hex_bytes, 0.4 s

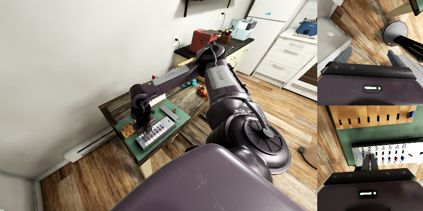R -70 578 307, 0 100 0, 75 0 66, 4. L -480 294 45, 0 100 0, 99 0 -11, 110. Base. Head -42 48. Camera 660, 0 74 67, 100 0 0

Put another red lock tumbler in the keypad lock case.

7FC805818800800800FFF7FC8027FF800800800000800800800800800
